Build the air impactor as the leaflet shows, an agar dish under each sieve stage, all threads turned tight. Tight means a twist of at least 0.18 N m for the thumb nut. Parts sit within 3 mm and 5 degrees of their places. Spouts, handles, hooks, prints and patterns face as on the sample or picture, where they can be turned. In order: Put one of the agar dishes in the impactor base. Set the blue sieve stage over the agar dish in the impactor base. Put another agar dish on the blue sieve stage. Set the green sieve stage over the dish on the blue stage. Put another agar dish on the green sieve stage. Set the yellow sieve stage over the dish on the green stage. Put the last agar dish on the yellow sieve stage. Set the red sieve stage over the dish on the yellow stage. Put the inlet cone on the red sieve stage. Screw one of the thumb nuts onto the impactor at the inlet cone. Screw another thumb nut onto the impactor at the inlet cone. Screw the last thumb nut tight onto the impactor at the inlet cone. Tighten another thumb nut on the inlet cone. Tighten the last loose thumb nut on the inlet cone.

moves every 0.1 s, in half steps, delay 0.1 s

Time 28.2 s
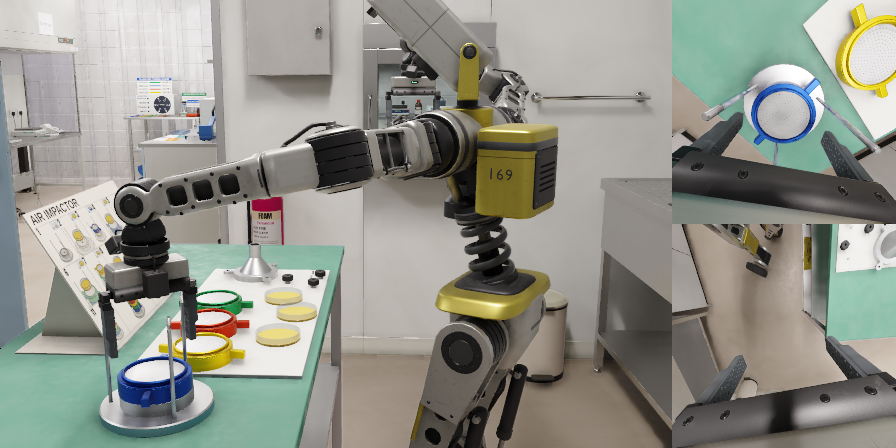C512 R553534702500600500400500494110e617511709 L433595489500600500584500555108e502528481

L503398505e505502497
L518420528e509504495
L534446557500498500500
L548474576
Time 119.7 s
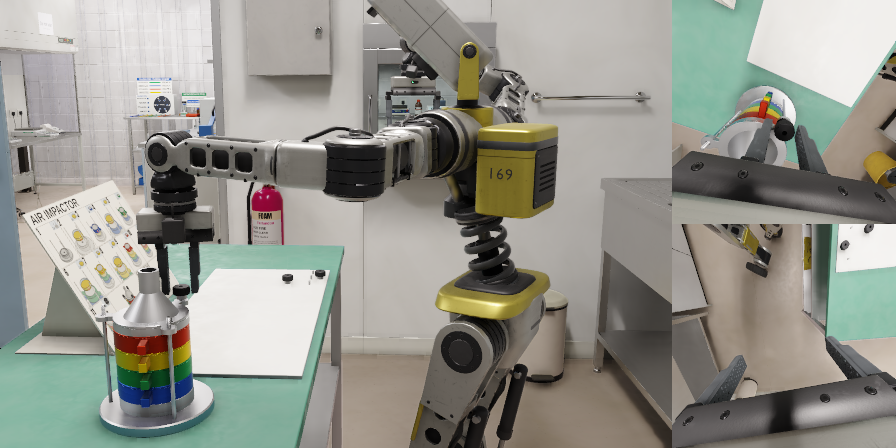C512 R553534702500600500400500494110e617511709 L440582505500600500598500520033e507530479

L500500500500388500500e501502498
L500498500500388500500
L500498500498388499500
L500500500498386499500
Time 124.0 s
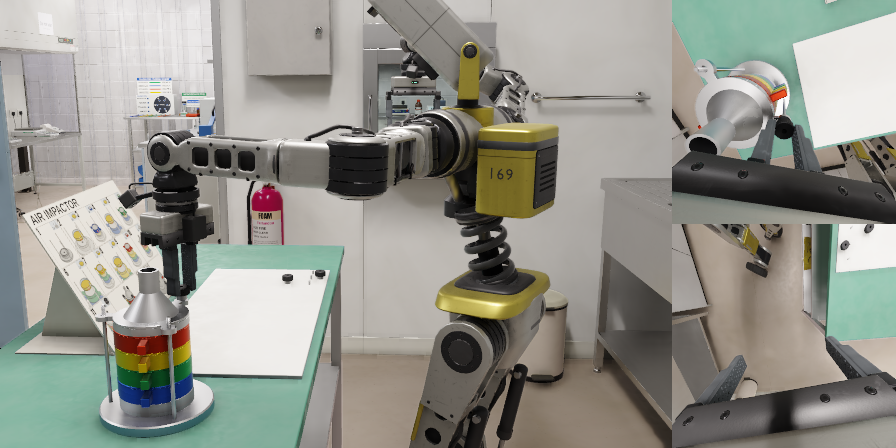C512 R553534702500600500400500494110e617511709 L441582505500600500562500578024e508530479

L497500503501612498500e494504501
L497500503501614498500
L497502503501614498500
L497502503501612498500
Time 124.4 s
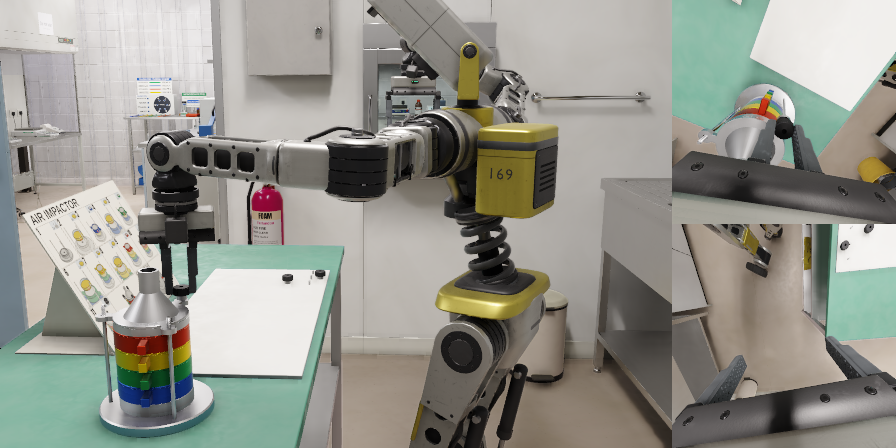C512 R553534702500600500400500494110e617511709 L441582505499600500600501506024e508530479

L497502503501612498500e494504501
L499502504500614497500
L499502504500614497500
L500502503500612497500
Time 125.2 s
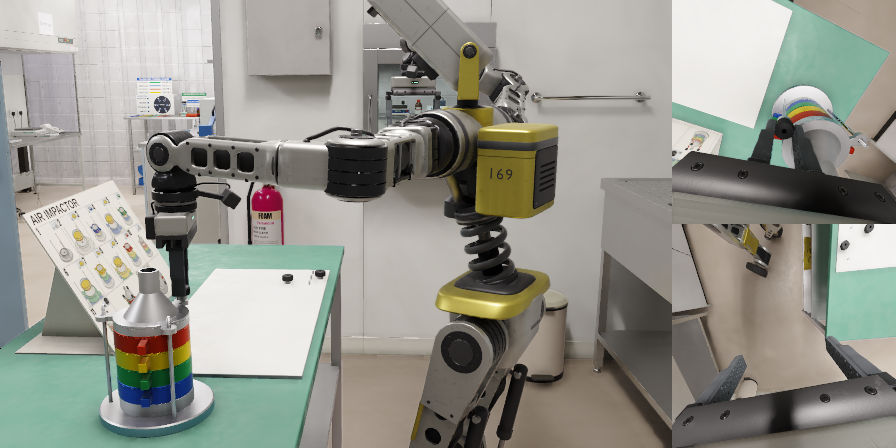C512 R553534702500600500400500494110e617511709 L440582505499600500497500400025e508530479

L500500500498524499500
hold
L501500498500492500500
L500500500500454500500
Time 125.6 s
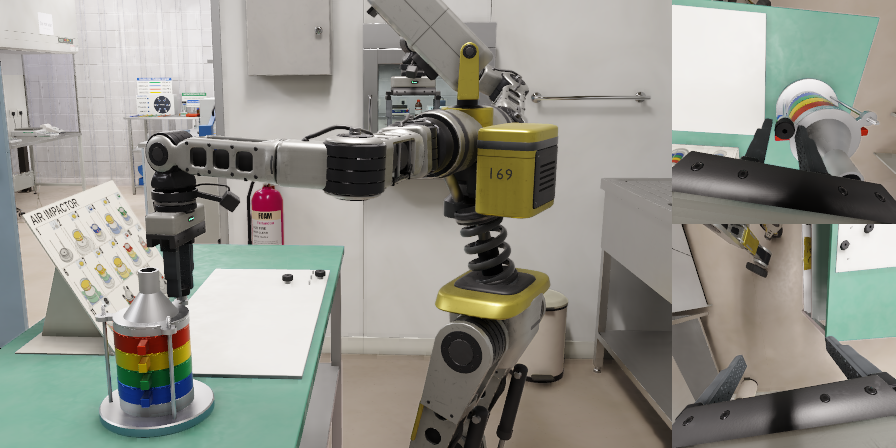C512 R553534702500600500400500494110e617511710 L440582505500600500478500402033e508530479

L500500500500412500500e497502500
L500500500500392500500
L500500500500388500500
L500500500500386500500e498504499
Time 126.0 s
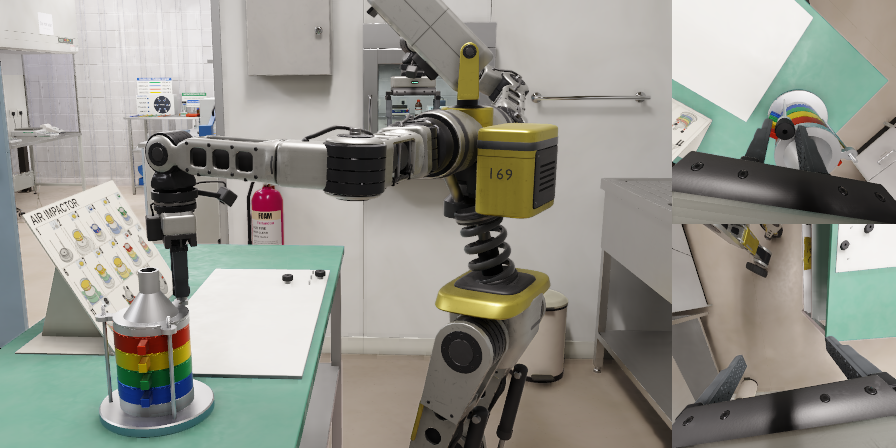C512 R553534702500600500400500494110e617511709 L441582505500600500549500413033e508530479

L500500500500386500500
L500500500497388500500
L500500500497388500500
L499500502500388500500e498504499
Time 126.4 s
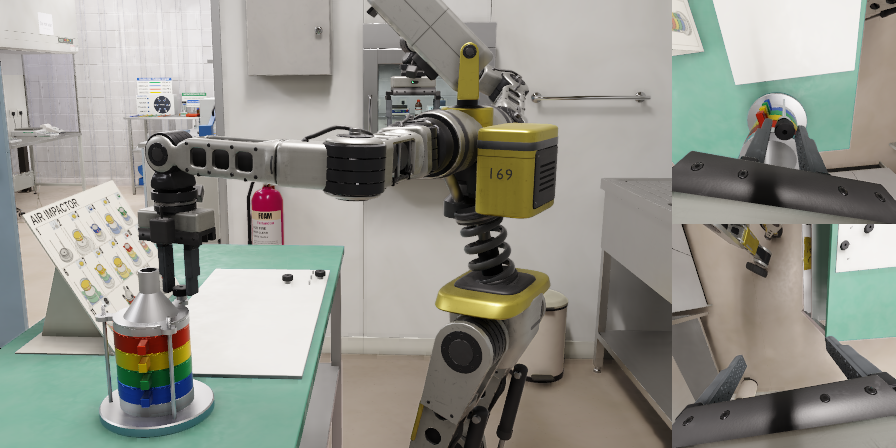C512 R553534702500600500400500494110e617511709 L441582505500600500595500469033e508530479

L500500500500388500500
L500500500499388502500
L500500500499388502500
L500500500500388500500
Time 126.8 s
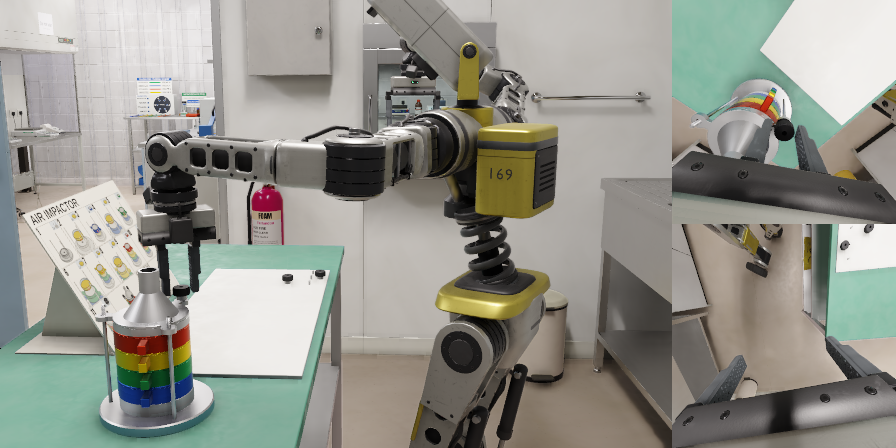C512 R553534702500600500400500494110e617511709 L440582505500600500587500549033e507530479

L500500500500386500500e501502498
L500500500500386500500
L500500500499388502500
L500500500497388500500e498504499
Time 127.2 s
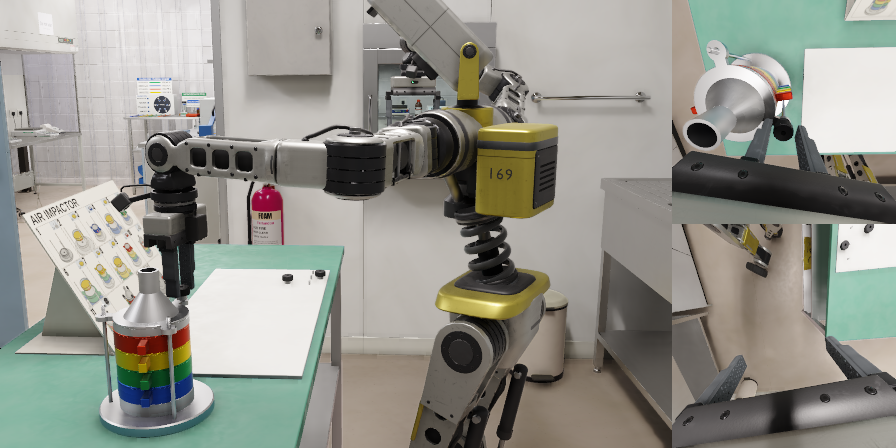C512 R553534702500600500400500494110e617511709 L440582505500600500521500598033e508530479

L500500500498388499500
L500500500500388500500
L500500500500388500500
L500500500499388502500e501502498
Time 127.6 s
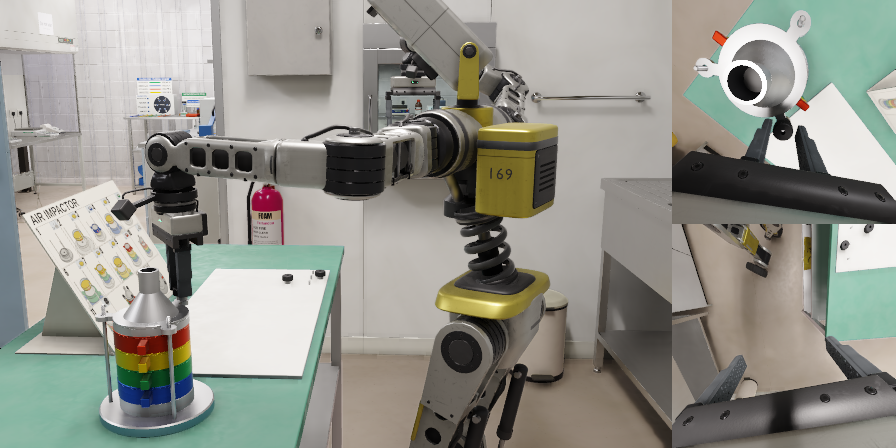C512 R553534702500600500400500494110e617511709 L441582505500600500442500582033e507530479

L500500500499388502500
L500500500500386500500
L500500500500386500500
L500500500498388499500e497502500
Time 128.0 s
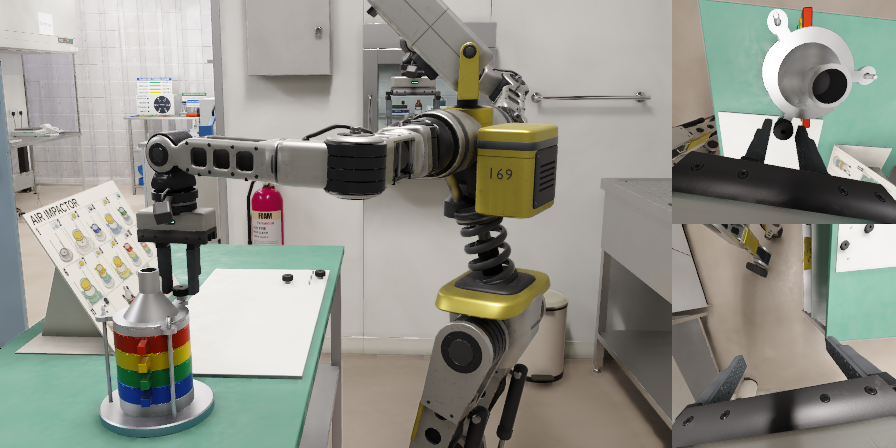C512 R553534702500600500400500494110e617511709 L440582505500600500401500511033e508530479

L500500500498388499500
L500500500500388500500
L500500500499396502500e501502498
L500500500500434500500
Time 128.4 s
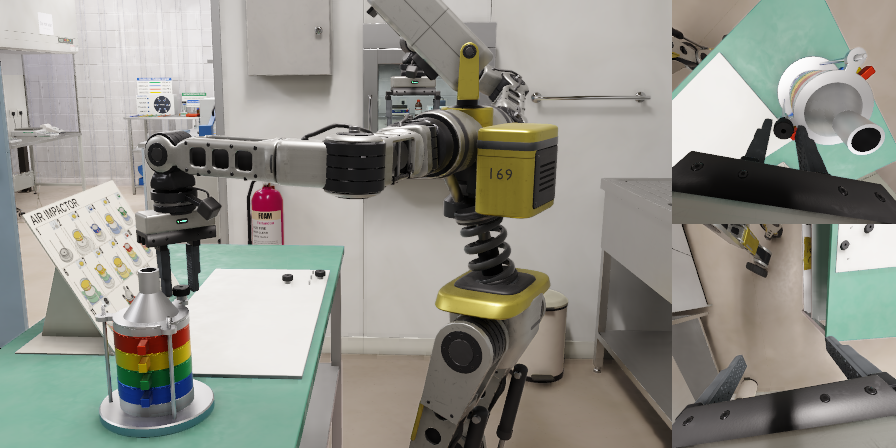C512 R553534702500600500400500494110e617511709 L440582505500600500424500435033e507529479

L499500502500476500500
L500500500500496500500
L500500500500500500481
hold
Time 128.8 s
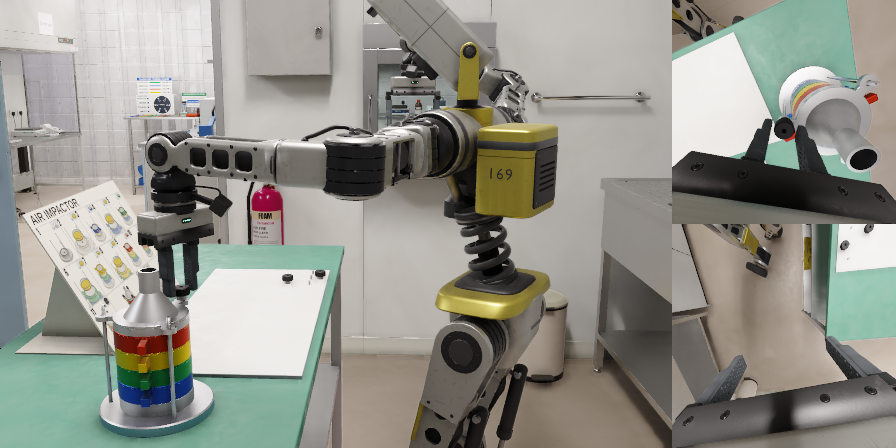C512 R553534702500600500400500494110e617511709 L440582505500600500439500421024e507530479

L500500500
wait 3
L500500500500546500500
L500500500500592500500
L500500500501612498500
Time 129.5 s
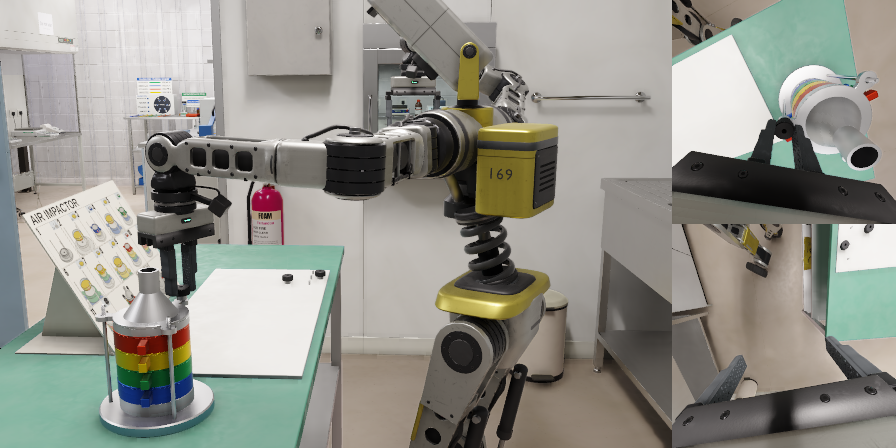C512 R553534702500600500400500494110e617511709 L441582505500600500429500430024e507530479

L500500500501612498500e498506499
L498500499501612498500
L498500499501612498500
L498500499501612498500
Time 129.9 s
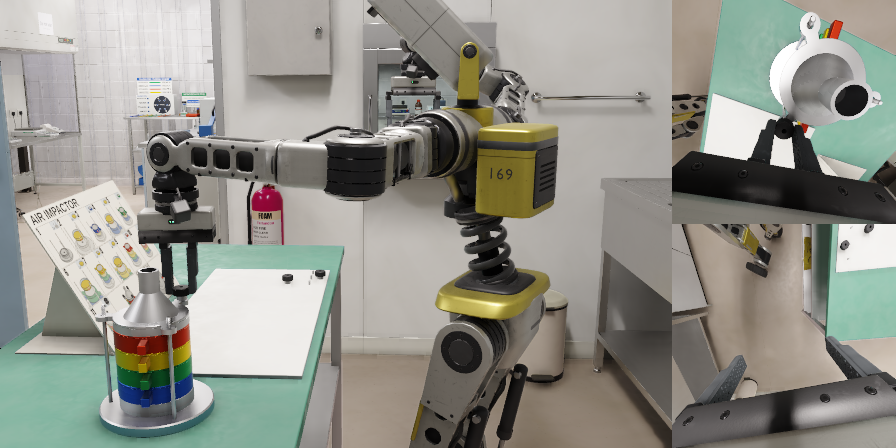C512 R553534702500600500400500494110e617511710 L441582505500600500400500505024e508530479

L498500499501612498500e497502500
L497500500501614498500
L496500499501614498500
L496500499501612498500
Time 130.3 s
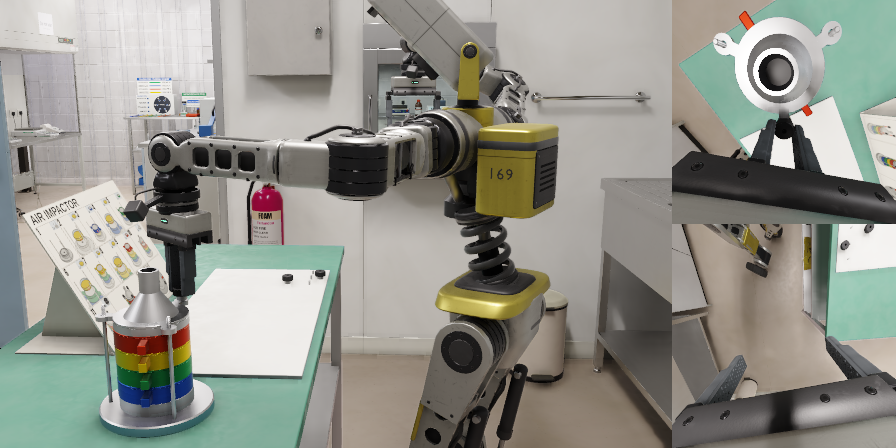C512 R553534702500600500400500494110e617511709 L441582505499600500437500577024e508530479

L496500499500612497500e492508501
L494500501500612497500
L496500502500612497500
L496500502501612498500
